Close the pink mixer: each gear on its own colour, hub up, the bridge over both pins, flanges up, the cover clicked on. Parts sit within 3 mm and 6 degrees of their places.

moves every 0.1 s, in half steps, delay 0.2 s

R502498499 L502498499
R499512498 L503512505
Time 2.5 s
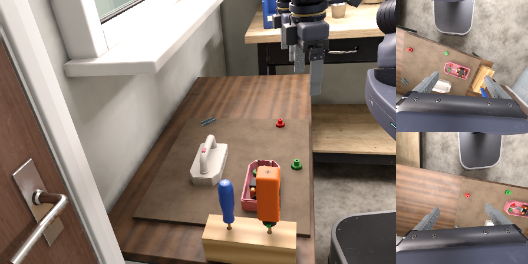C530 R559594512500600500499500400110e623494531 L547577419500600500500500400110e613494383

R496532493 L503530512
R492558491 L503554521
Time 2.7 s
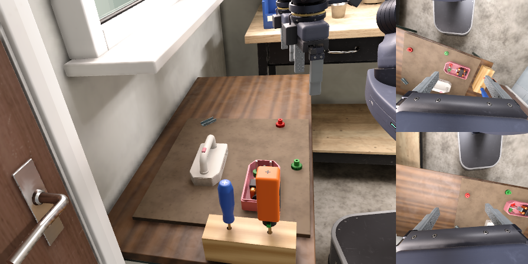C530 R559594512500600500499500400110e623494531 L547577419500600500500500400110e613494383

R486576488500500500460 L504572530500500500460
R485588486500500500460 L504582535500500500460
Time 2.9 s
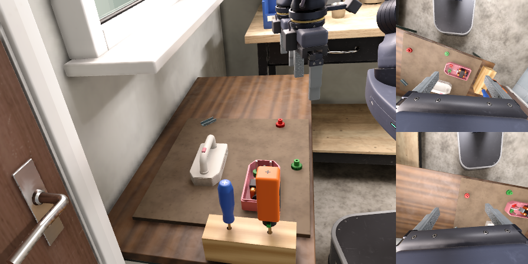C530 R558599511500600500500500400110e620495530 L547582421500600500500500400110e611495384

R485592486501500502460 L505586536501500502460
R484594484501500502460 L506588538
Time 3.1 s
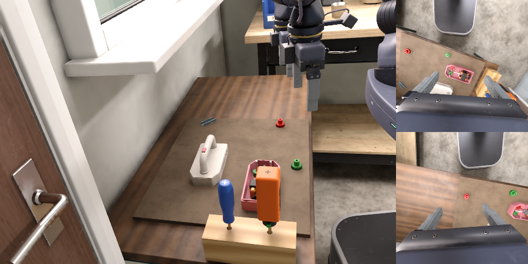C530 R556608509501600500500500400089e613496529 L548591425501600500499500400110e607496386

R484596484498500501469 L506590538500500500460
R485590486 L505586536500500500460
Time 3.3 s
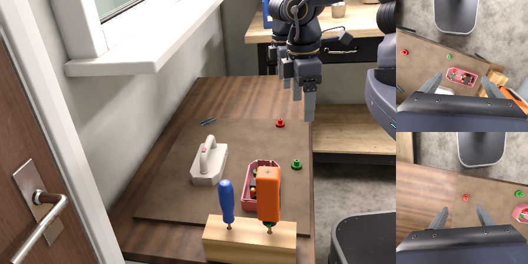C530 R555616508501600500500500400067e604499527 L548598428500600500500500400094e602498389

R487582487 L505586536501500502470
R491568489501500502500 L505588536
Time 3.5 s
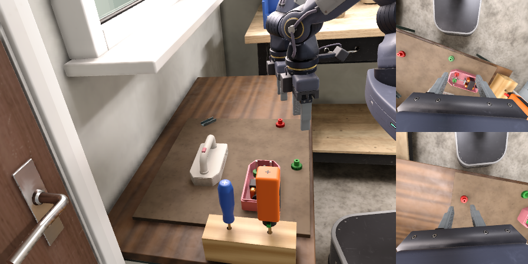C530 R553627506501600500500500400038e594505525 L548609432501600500499500400065e595500393

R497548495 L505586536
R501528497 L506584534
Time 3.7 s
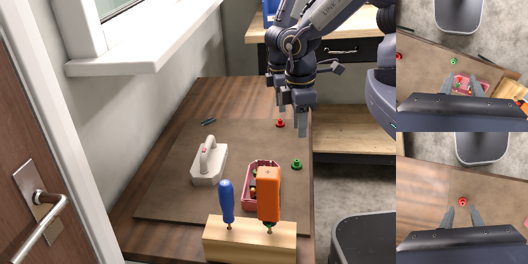C530 R551637505501600499499499400036e585510523 L549619436500600500499500400037e589504399

L504580530
L502562520
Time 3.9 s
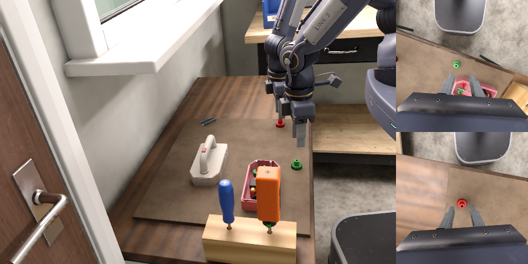C530 R551644504500600500499500400036e581514520 L549631441500600500500500400035e583508405

L503544510
L502526503
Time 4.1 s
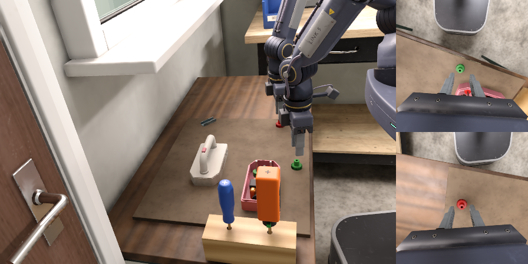C530 R550644504500600500499500400036e580514520 L550639444500600500499500400035e578514411

hold
hold
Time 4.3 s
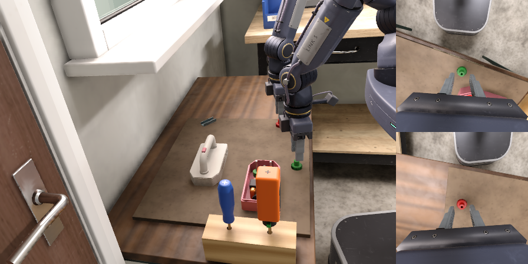C530 R551644504500600500499500400036e580514520 L550644445500600500500500400035e576517414

L502498499
hold
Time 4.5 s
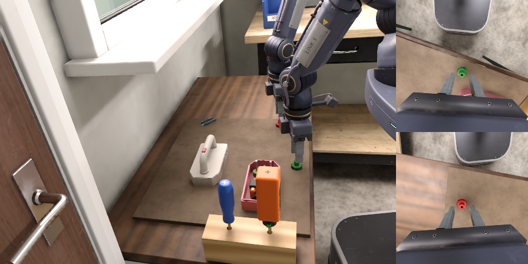C530 R551644504500600500499500400036e580514520 L550644445500600500500500400035e575518415

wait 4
L503498498
hold
L502498499
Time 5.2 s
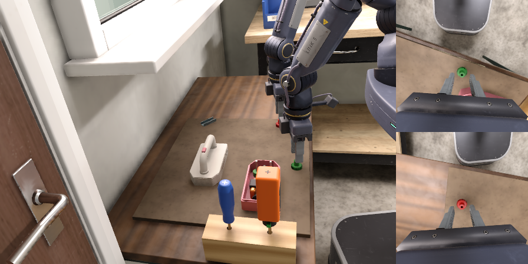C530 R551644504500600500499500400036e580514520 L550644445500600500499500400035e575518415

R502498499
hold
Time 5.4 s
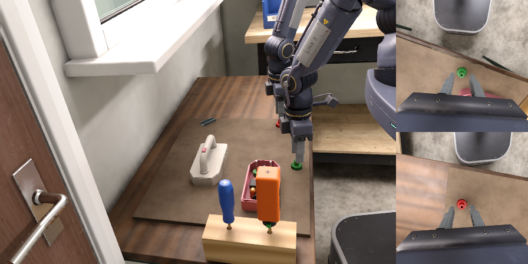C530 R551644504500600500499500400036e580514520 L550644445500600500499500400035e575518415

L502500499
L500510500
L500520500
L500522500
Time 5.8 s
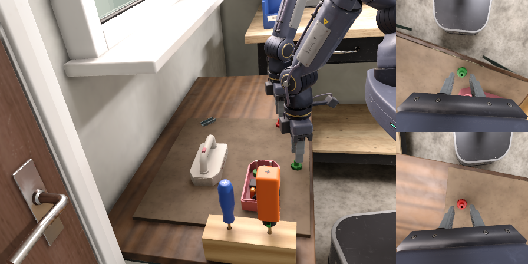C530 R551644504500600500499500400036e580514520 L550644445500600500499500400035e575518415

L502516499
L502508499
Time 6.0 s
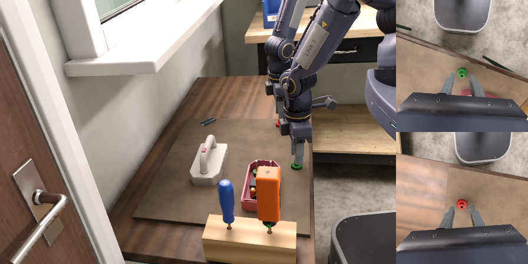C530 R551644504500600500499500400036e580514520 L550646445500600500499500400035e574519416

hold
hold
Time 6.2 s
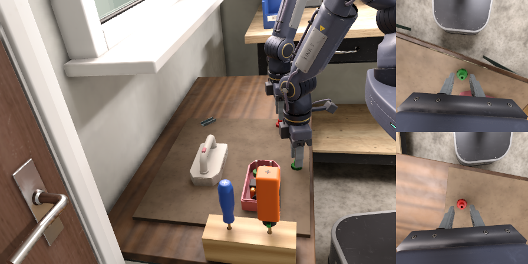C530 R551644504500600500499500400036e580514520 L550648445500600500499500400035e573521416

L502498499500500500464
hold
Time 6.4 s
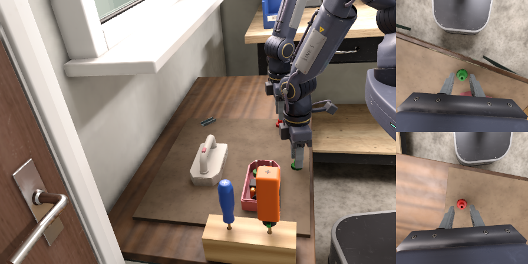C530 R551644504500600500499500400036e580514520 L550649445500600500499500400035e573521417

hold
hold
hold
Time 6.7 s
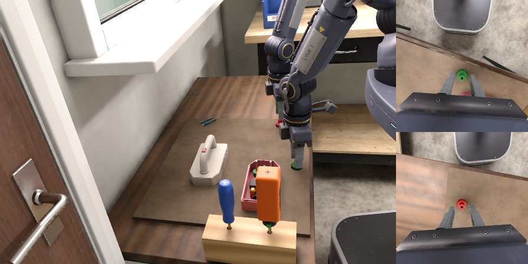C530 R551644504500600500499500400036e580514520 L550649445500600500499500400031e573521417

hold
hold
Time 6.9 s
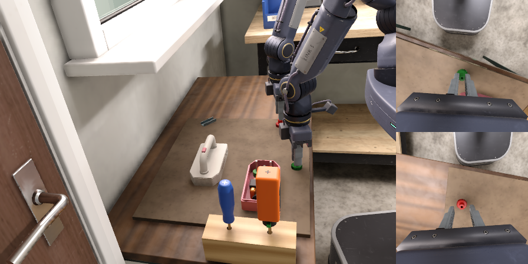C530 R551644504500600500499500400036e580514520 L550649445500600500499500400013e573521417

hold
L499474498
L490448499
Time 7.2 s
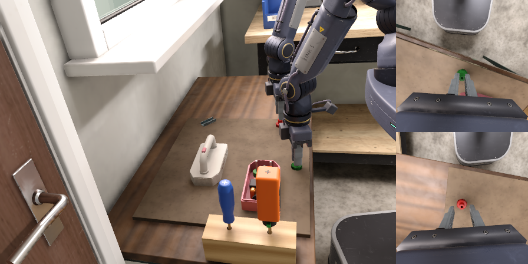C530 R551644504500600500499500400036e580514520 L550649445500600500499500400013e573521417

L468432498
L444428496
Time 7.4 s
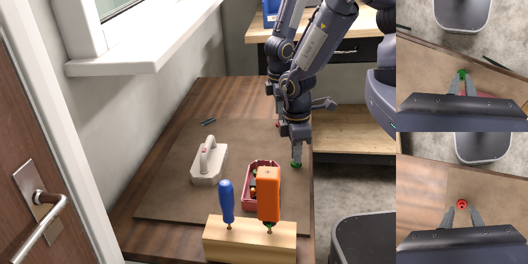C530 R551644504500600500499500400036e580514520 L549645445500600500499500400013e574519416

R502498499 L421440489
L410460481
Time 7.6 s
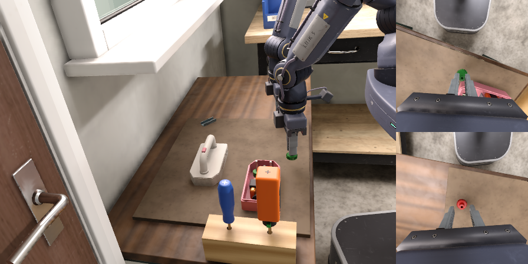C530 R551644504500600500499500400036e580514520 L546639445500600500499500400013e576516412

L414478477e473530474
L427496476
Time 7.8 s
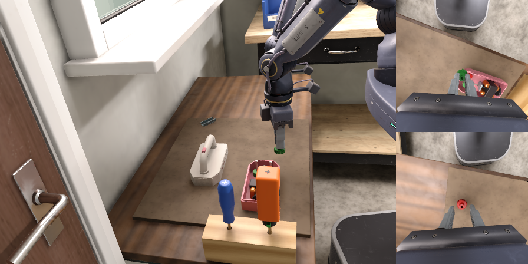C530 R551644504500600500499500400036e580514520 L538632444500600500499500400013e576516408

L456514484
L482524492
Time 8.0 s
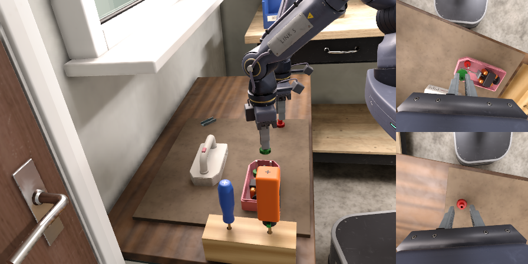C530 R551644504500600500499500400036e580514520 L526630441501600500499500400013e573519405

L496516498
hold
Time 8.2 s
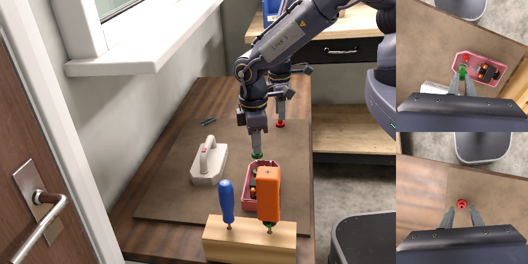C530 R551644504500600500499500400036e580514520 L522632440501600500499500400013e570522404

hold
L502500499
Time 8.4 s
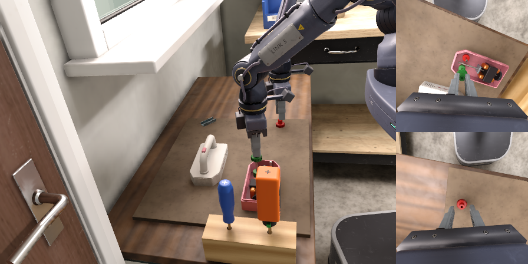C530 R551644504500600500499500400036e580514520 L521634440500600500499500400013e569523405

hold
hold
L502498499
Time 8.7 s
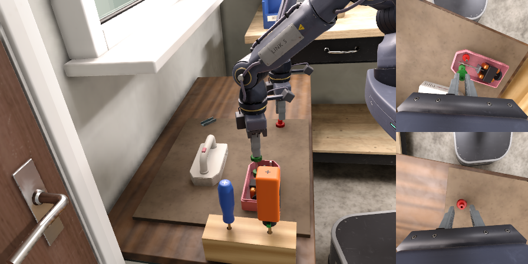C530 R551644504500600500499500400036e580514520 L521634440500600500499500400013e569524405

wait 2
L502500499
L500502500
L502506499
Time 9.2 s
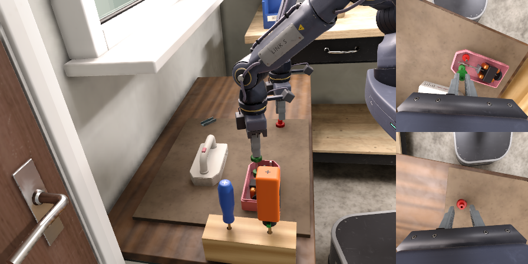C530 R551644504500600500499500400036e580514520 L521634439500600500499500400013e569524405

L502508499
L502510499
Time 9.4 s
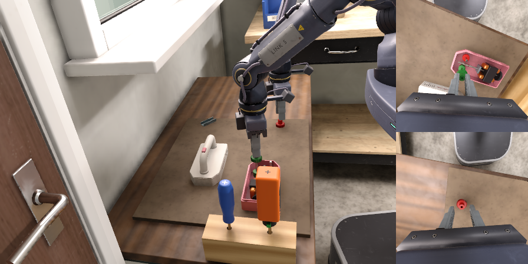C530 R551644504500600500499500400036e580514520 L521634440500600500499500400013e569524405

L502512499
L502520499
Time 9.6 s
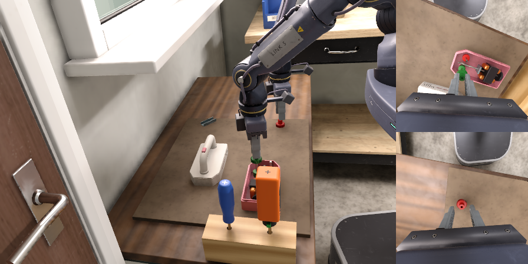C530 R551644504500600500499500400036e580514520 L521635440500600500499500400013e569524405

L502526499
L502526499
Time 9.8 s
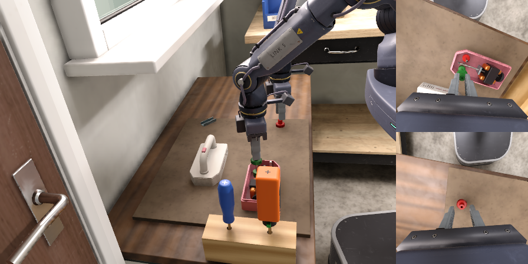C530 R551644504500600500499500400036e580514520 L521636440500600500499500400013e568525405

L502522499
L502516499
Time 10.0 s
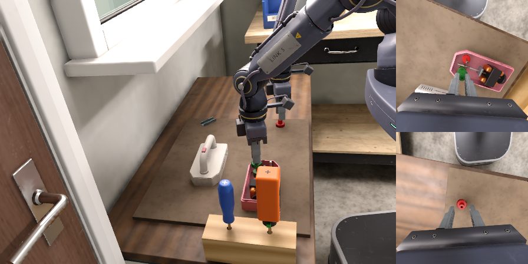C530 R551644504500600500499500400036e580514520 L521640440500600500499500400013e567527406

L502510499
hold
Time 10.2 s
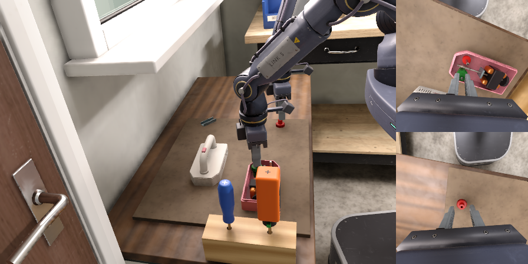C530 R551644504500600500499500400036e580514520 L521642439500600500499500400013e566528406

hold
L502500499500500500512
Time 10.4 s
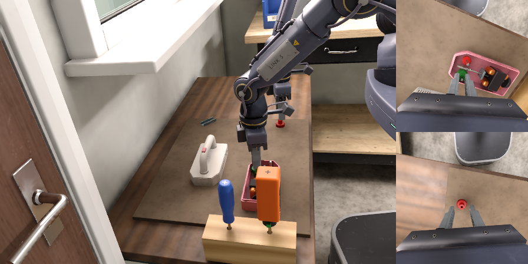C530 R551644504500600500499500400036e580514520 L521644439500600500499500400013e566529407

hold
hold
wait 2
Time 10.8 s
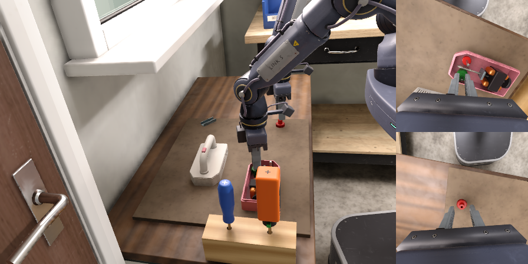C530 R551644504500600500499500400036e580514520 L521644439500600500499500400013e566529407

hold
hold
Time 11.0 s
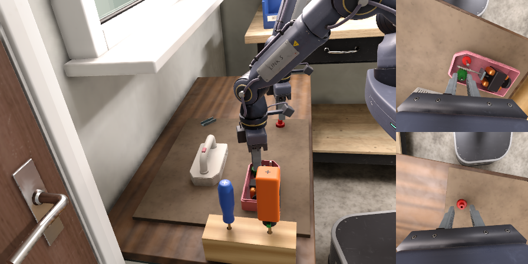C530 R551644504500600500499500400036e580514520 L521644439500600500499500400021e566529407

hold
R501510502 L503476501
R501520502 L505454497
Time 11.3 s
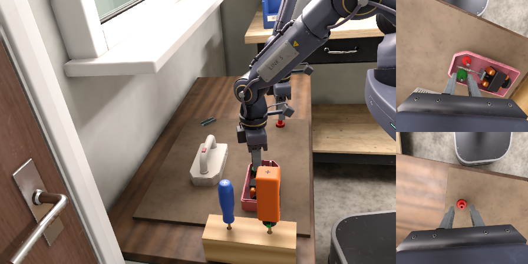C530 R551644504500600500499500400036e580514520 L521644439500600500499500400025e566529407

R500522500 L515448482
R502518499500500500464 L530452464
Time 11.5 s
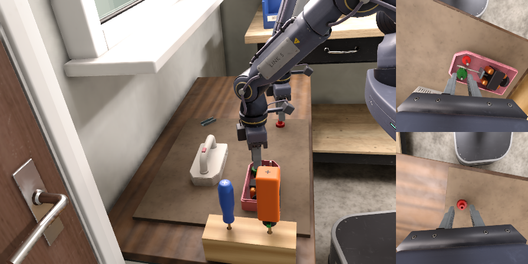C530 R551645504500600500499500400036e579515520 L521642439500600500500500400025e566528406

R502510499 L544462446
L555470432
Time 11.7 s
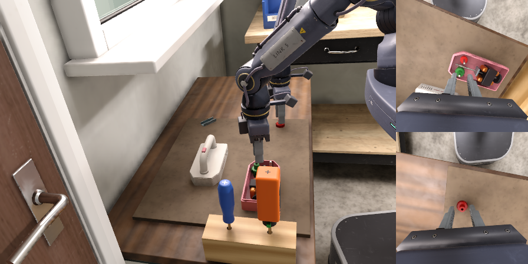C530 R550648505500600500499500400036e577517519 L523635437500600500499500400025e569524404

L561478422
L563484418
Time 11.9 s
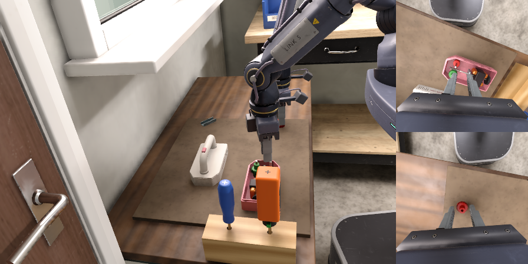C530 R550649505500600500499500400036e576518519 L528631430500600500499500400025e573519400

L564486420
L560488425
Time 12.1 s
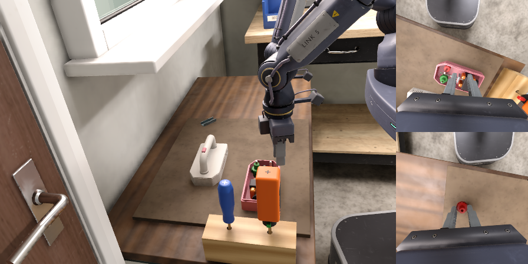C530 R550649505500600500499500400025e576518519 L533630424500600500499500400025e578513394

L557488424
L552490432
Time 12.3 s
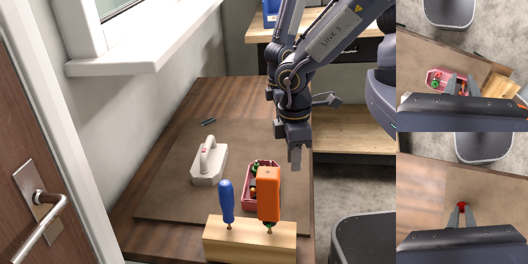C530 R550649505500600500499500400013e576518519 L542628413500600500499500400025e584509389

L543492447
L527496468
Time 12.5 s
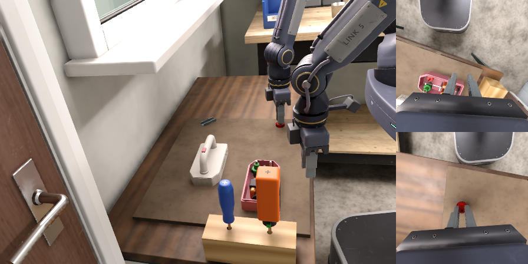C530 R550649505500600500499500400013e576518519 L548627405500600500500500400025e589506384

L515496482
hold
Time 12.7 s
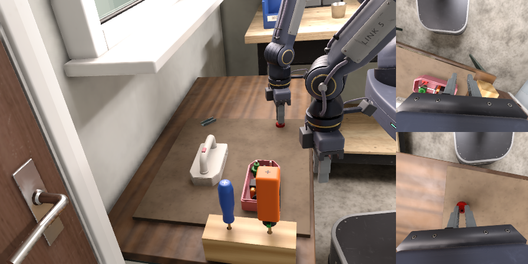C530 R551649504500600500499500400013e576518519 L551626401500600500500500400025e593504380

hold
hold
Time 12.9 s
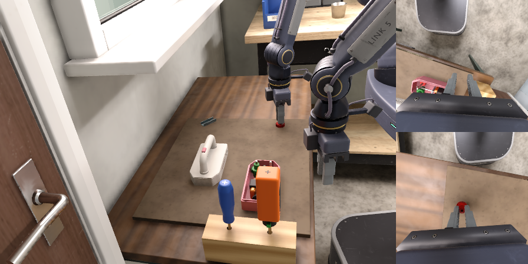C530 R550649504500600500499500400013e576518519 L553626398500600500499500400025e595504379

hold
R500480493
R496460481
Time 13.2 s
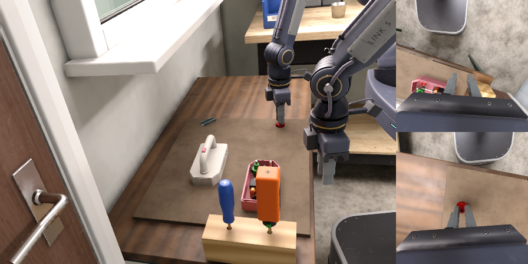C530 R550649504500600500499500400013e576518519 L553626398500600500499500400025e595504379

R489460453
R479468426
